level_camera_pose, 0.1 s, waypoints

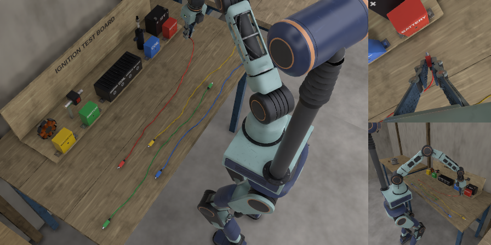R 21 1180 1280, -14 98 15, 75 0 67, 12. Base. Camera 2078, 0 83 56, 100 0 0
R505795570486598515575500567012 B500500500

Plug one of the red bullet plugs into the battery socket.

R499799575482598511555500584000
